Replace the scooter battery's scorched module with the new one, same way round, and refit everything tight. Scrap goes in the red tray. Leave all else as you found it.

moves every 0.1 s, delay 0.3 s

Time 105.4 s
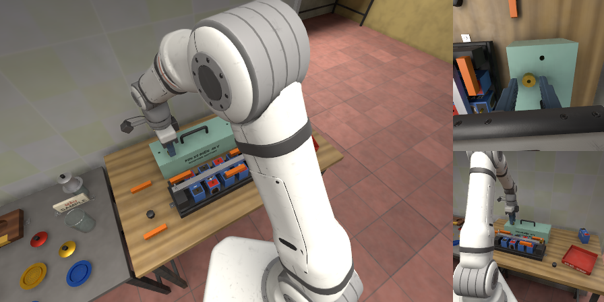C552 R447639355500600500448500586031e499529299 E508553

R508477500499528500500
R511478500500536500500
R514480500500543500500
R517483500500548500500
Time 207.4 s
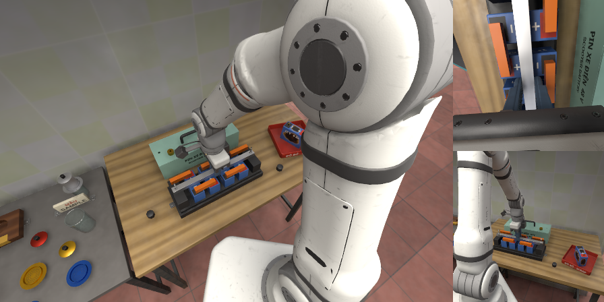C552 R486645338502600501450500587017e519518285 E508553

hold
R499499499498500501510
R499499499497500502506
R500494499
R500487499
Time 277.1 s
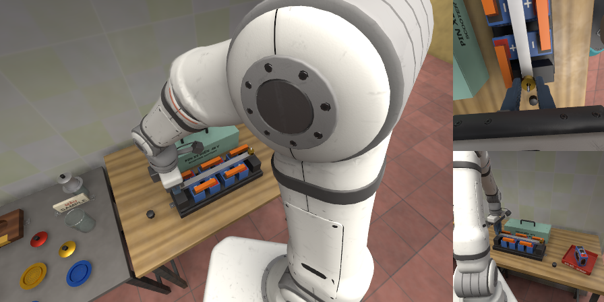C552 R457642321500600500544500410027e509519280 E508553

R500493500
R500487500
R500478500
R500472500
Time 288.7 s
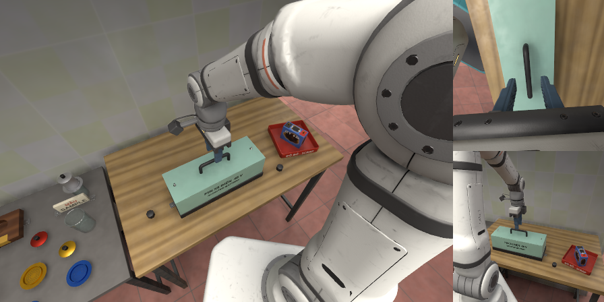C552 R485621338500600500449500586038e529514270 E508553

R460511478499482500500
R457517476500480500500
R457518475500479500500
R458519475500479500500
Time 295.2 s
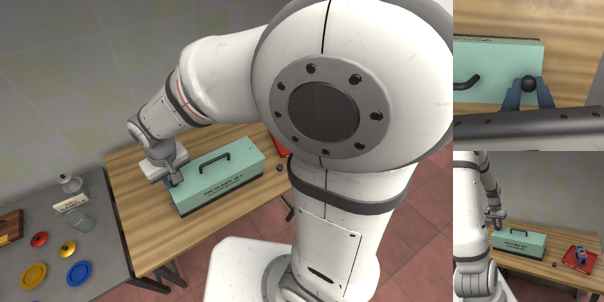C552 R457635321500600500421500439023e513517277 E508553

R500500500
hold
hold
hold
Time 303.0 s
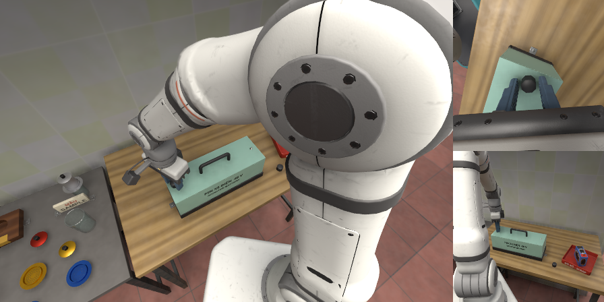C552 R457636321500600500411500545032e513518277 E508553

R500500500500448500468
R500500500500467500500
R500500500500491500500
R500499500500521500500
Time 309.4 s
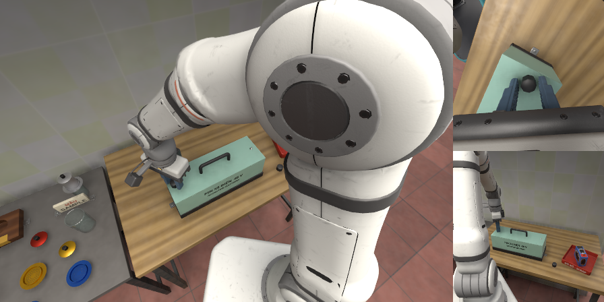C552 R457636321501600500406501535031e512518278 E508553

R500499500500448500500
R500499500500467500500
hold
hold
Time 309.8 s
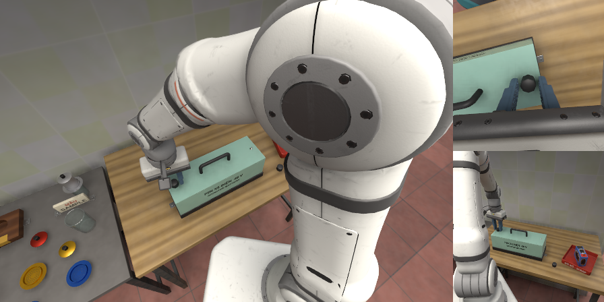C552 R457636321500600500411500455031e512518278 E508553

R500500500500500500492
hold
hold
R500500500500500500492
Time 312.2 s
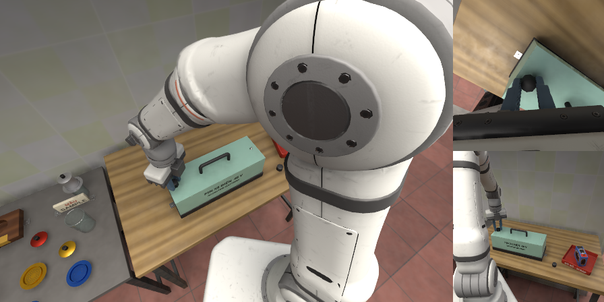C552 R457636321500600499555500583023e512518278 E508553

R499500501500556501500
R499500501500556501500
R499500501500555501500
R500500501500555501500
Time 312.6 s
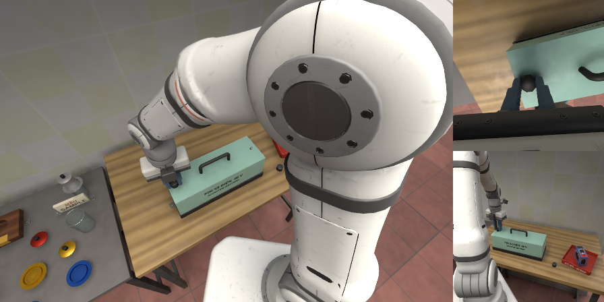C552 R457636321500600499599500516023e512518278 E508553

R500500501501556501500
R500500501500556500500
R500500500500488500500
hold
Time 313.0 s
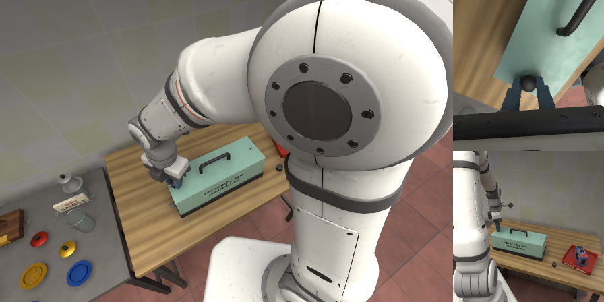C552 R457636321500600500585500447023e513518278 E508553

hold
hold
hold
R500500500500504500490
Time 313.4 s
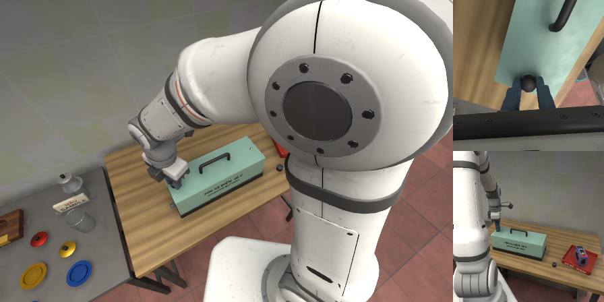C552 R457636321500600500584500446023e512518278 E508553

R500500500500509500500
R500500500500513500500
R500500500500514500500
R500500500500512500500
R500500500500509500500
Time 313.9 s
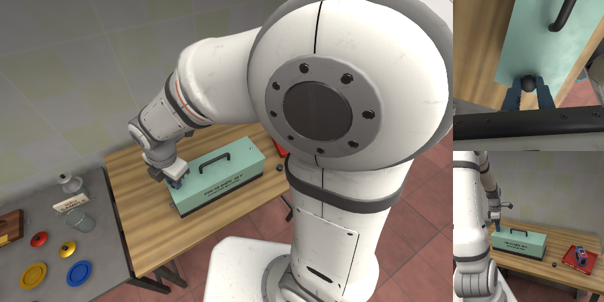C552 R457636321500600500582500442022e512518278 E508553

R500500500500507500500
R500500500500506500500
R500500500500506500500
R500500500500506500500
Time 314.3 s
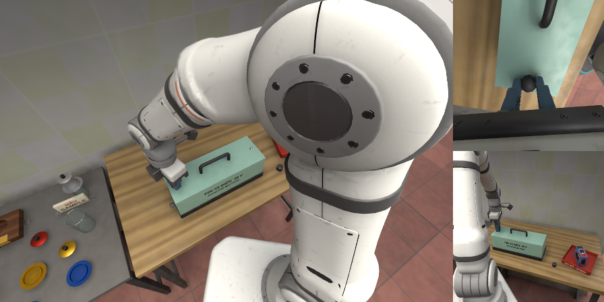C552 R457636321500600500572500431023e512518278 E508553

R500500500500506500500
R500500500500506500500
R500500500500506500500
R500500500500506500500
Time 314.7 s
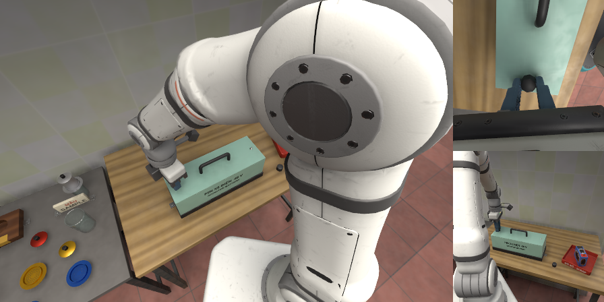C552 R457636321500600500568500426023e512518278 E508553

R500500500500506500500
R500500500500506500500
hold
hold
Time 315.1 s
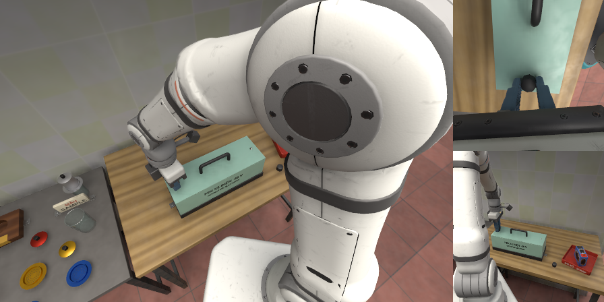C552 R457636321500600500562500422023e512518278 E508553

R501500500500502500515
hold
hold
hold
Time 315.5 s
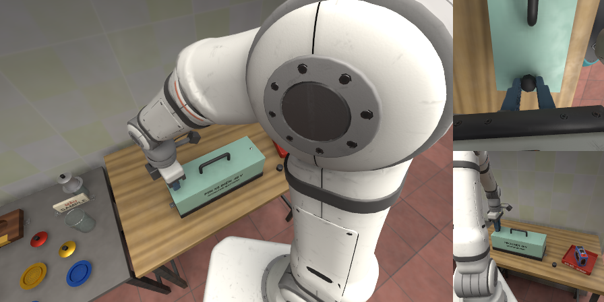C552 R457636321500600500560500420023e512518278 E508553

hold
hold
R500498500
R499493500
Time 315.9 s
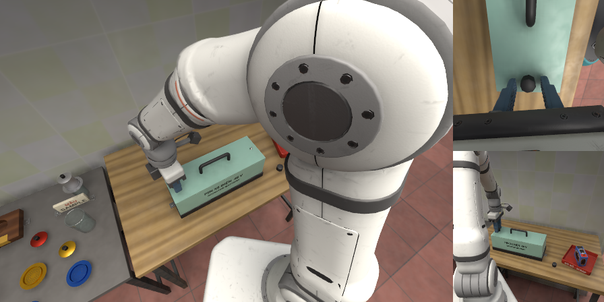C552 R457636321500600500559500419038e512518278 E508553

R500486500
R502476501500499500500
R505469502500497500500
R517470506500491500500
R530476511500483500500
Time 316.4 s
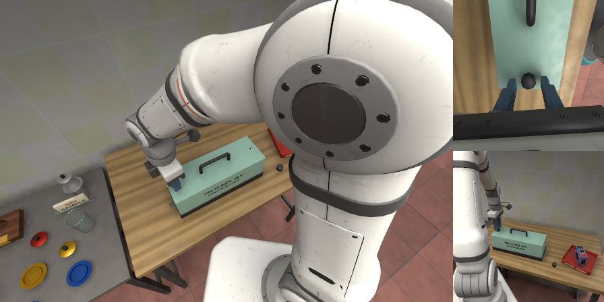C552 R457632321500600500559500419038e516517275 E508553

R543486516500473500500
R550495518500464500500
R553501519500459499500
R553504519500457499500
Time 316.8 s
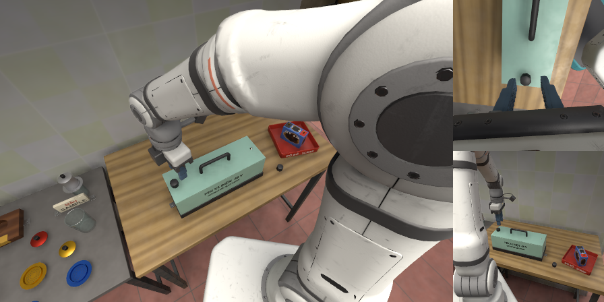C552 R464621324500600500570500428038e523515271 E508553

R553506520500456499500
R553507520501455499500
R553507520501455499500
R553508519500455499500
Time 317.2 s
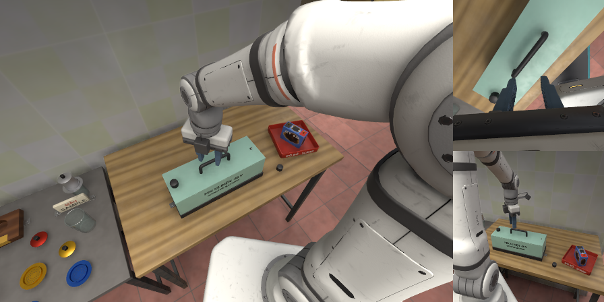C552 R486621332499600499598501478038e531514267 E508553

R553511519500455499500
R552514519501455499500
R551519519501455499500
R549524518501455498500
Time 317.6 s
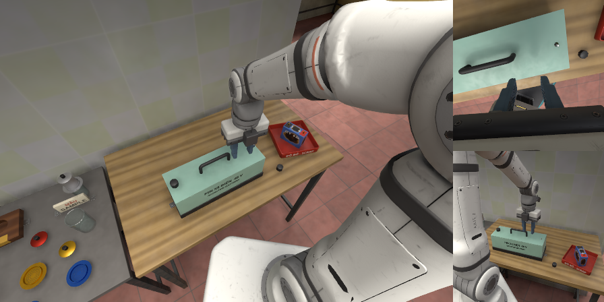C552 R511624341499600499586501550038e534514269 E508553

R544531517501456498500
R538537514500457499500
R528543511500460499500
R519543507500466499500
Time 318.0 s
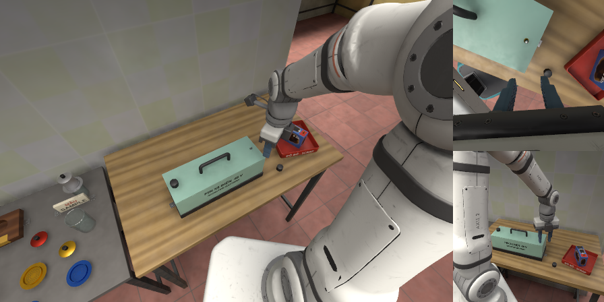C552 R529631348499600500544501590038e535515276 E508553

R509533503501476499500
R503521501501486500500
R501510500500493500500
hold
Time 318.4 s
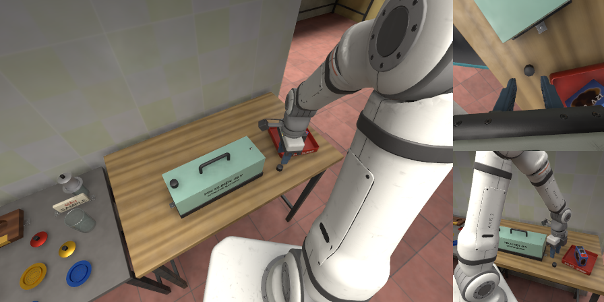C552 R542648353500600499488501599038e538519293 E508553

hold
hold
R499505500501501500500
R499511500
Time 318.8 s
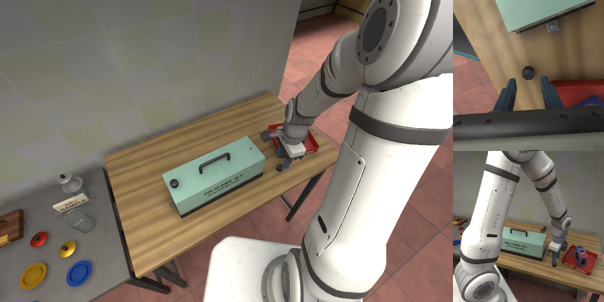C552 R543654353500600500474500597038e539521298 E508553

R500518500
R500521500
R500518499
R500511499500501499500
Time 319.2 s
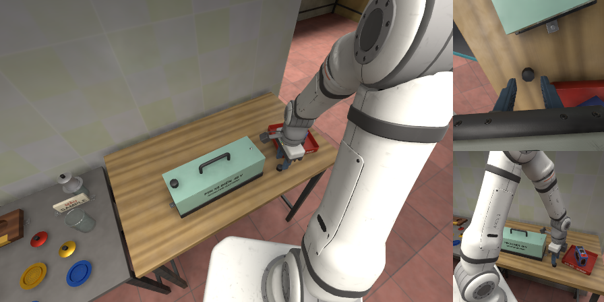C552 R543657353500600500475500597038e539522301 E508553

R500505500
hold
hold
R500499500500500500462
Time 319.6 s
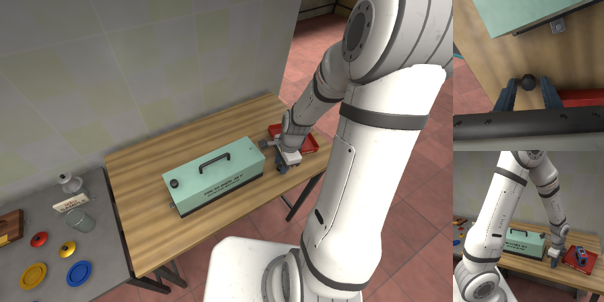C552 R543663353501600500476500597038e539525306 E508553

R500500500
hold
hold
hold
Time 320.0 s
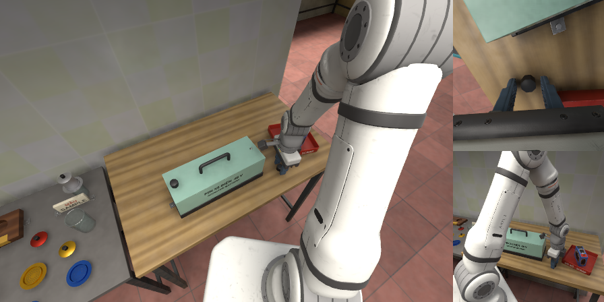C552 R543664353501600500476500597030e539525306 E508553

hold
R500494500
R500487500500498500500
R499474500500491500500
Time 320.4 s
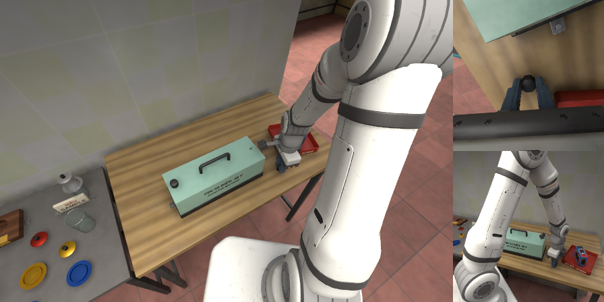C552 R543664353501600500476500597022e539525306 E508553

R497463500500482500500
R493455500500472500500
R487453501500465500500
R478455502500462500500
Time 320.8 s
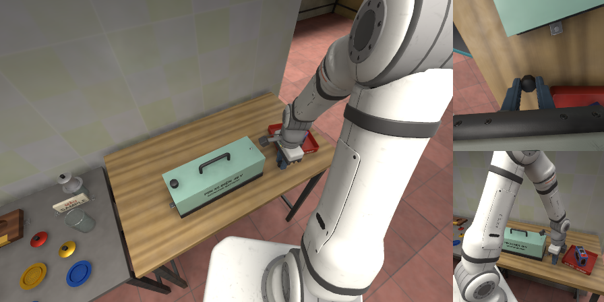C552 R542653353501600501463500593022e539521297 E508553

R469461502499461500500
R460471503499460500500
R455481504500461501500
R459491503500465501500
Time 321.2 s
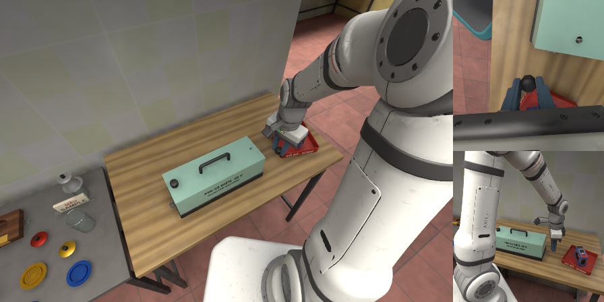C552 R535636354500600501424500565022e536517285 E508553

R468499502500470501500
R481506502500480501500
R492509501500491500500
R498507500
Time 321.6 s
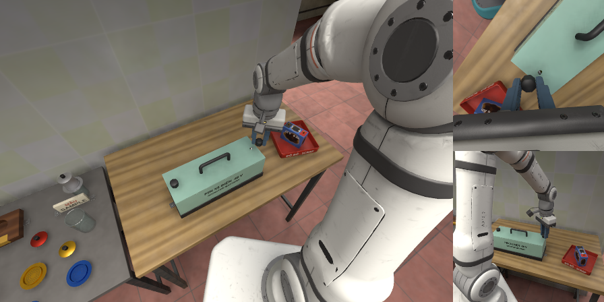C552 R518629355500600501401500516022e532516281 E508553

hold
hold
hold
R500501500
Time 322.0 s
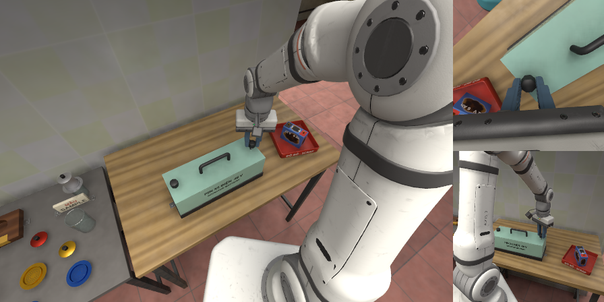C552 R514632355500600500400500502022e531516283 E508553

R500502500
R500503500
R500504500
R500505500
R500505500
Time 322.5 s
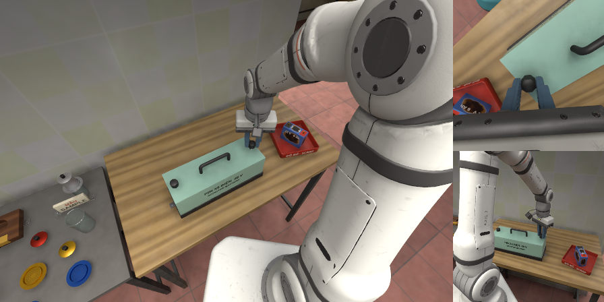C552 R514633355500600501400500503022e531516284 E508553

R500505500
R500505500
R500504500
R500500500
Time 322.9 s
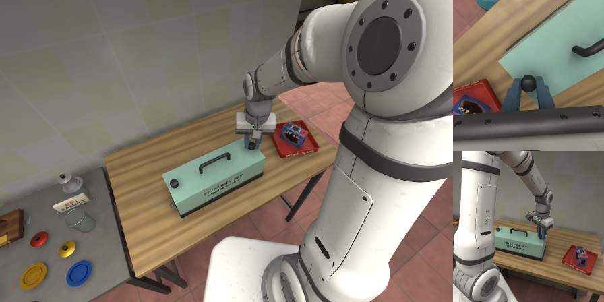C552 R514635355500600500400500503022e530517285 E508553

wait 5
R500500500500501500500
R500500500500515500500
R500501500499534500500
R500501500499544501500
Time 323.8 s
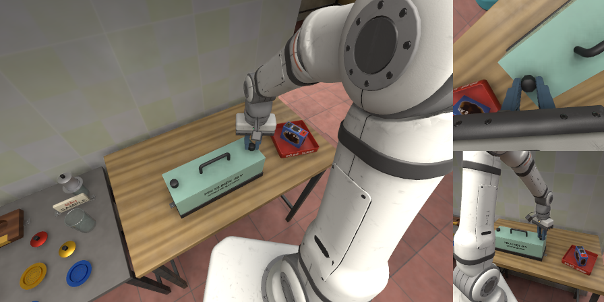C552 R515636355500600500400500503022e530517286 E508553

R500502500500547501500
R500502500500548501500
R500501500500548501500
R500501500500547501500
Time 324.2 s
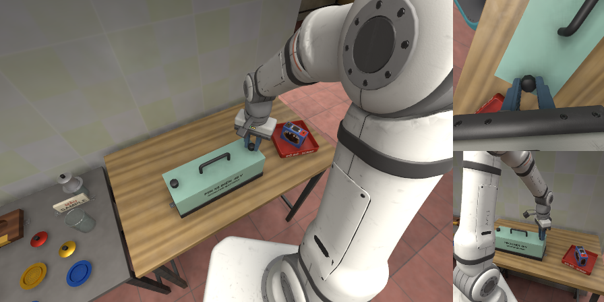C552 R515636355500600500414500550022e530517286 E508553

R500502500500547501500
R500502500501548501500
R500501500501548500500
R500501500501547500500
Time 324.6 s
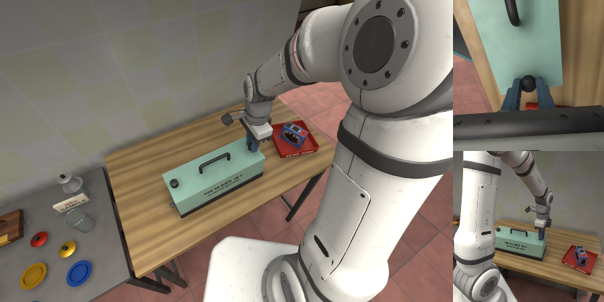C552 R515636355500600500475500597022e530517286 E508553

R500502500501546500500
R500502500501546500500
R500501500501546500500
R500501500501547500500
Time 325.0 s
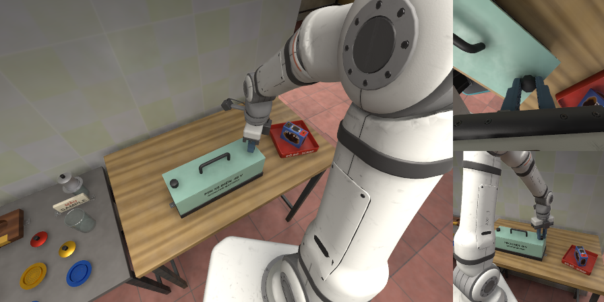C552 R515636355500600500544500590022e530517286 E508553

R500501500501548500500
R500502500501548500500
R500502500501547500500
R500502500500546500500
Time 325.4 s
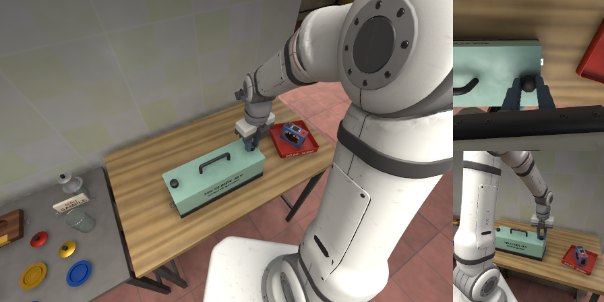C552 R514636355500600500587500549022e530517286 E508553

R500502500500547500500
R500501500500548500500
R500502500500548500500
R500501500501547500500
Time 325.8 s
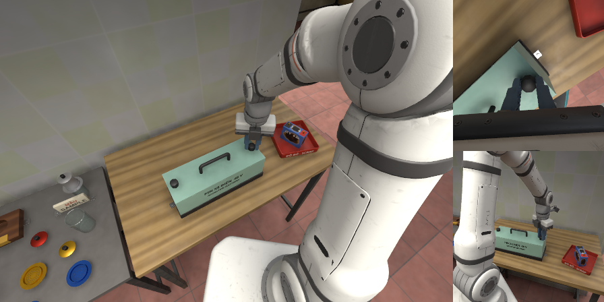C552 R515636355500600500598500481022e530517286 E508553

R500502500501546500500
R500502500500546501500
R500501500500546501500
R500501500501547500500
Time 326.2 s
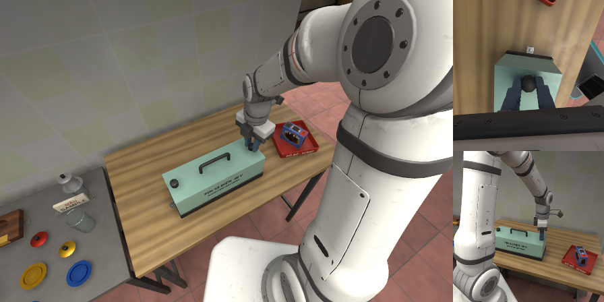C552 R515636355501600500562499422022e530517286 E508553

R500502500501548500500
R500502500501548500500
R500501500501547500500
R500501500501546500500
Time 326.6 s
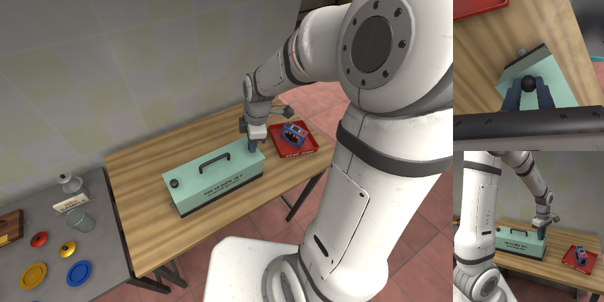C552 R514636355501600499488499401022e530517287 E508553

R500502500501546500500
R500502500501546500500
R500502500501532500500
R500502500501514500500
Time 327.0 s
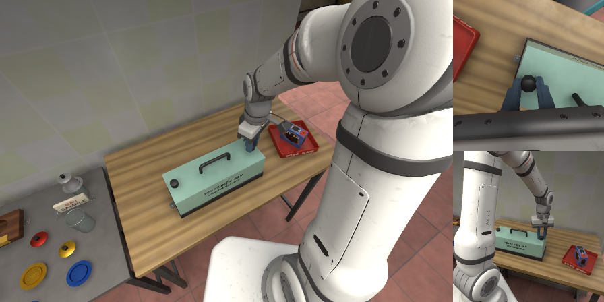C552 R514636355500600499434499425022e530517287 E508553

hold
hold
R500500500500500500500
hold
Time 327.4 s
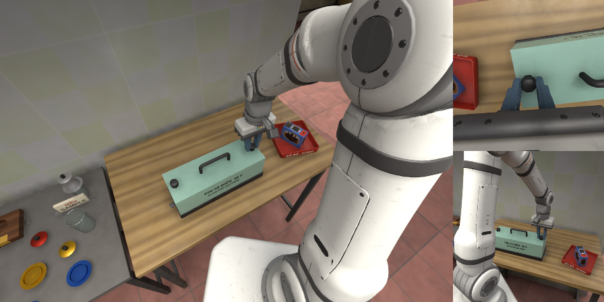C552 R514636355500600499411499455022e530517287 E508553

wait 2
R500501500501499500510
R500502500501495499509
R500502500501476499500
R500501500500456499500
R500499500500446500500
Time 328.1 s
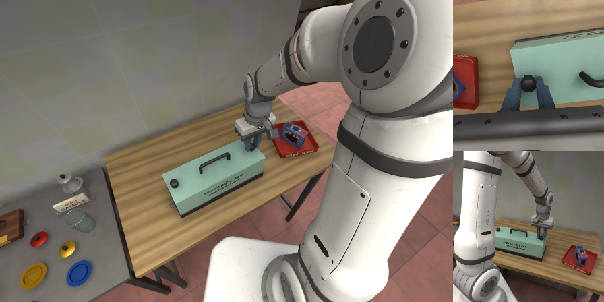C552 R514636355500600500411500455022e530517286 E508553

R500500500500444500500
R500500500500445500500
R500499500500445500500
R500499500500445500500
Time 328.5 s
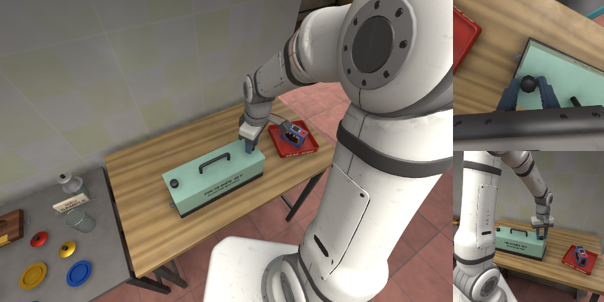C552 R514636355500600500456500410031e530517286 E508553

R500500500500444500500
R500500500500444500500
R500500500500445499500
R500499500500445499500
